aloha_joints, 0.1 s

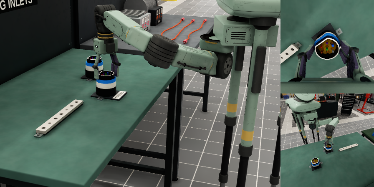R joints -53 106 74 109 69 99 -6, 663 -37 941, 0 0 -100, -81 -59 0, 76. Torso joints 587. Base. Camera 546 1578 1460, -1 -94 -35, -100 1 2
[-0.925, 1.857, 1.288, 1.903, 1.201, 1.733, -0.106, 0.63, 0.587, 0.000, 0.000, 0.000]

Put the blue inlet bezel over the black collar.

[-0.926, 1.856, 1.288, 1.904, 1.202, 1.731, -0.106, 0.68, 0.587, 0.000, 0.000, 0.000]
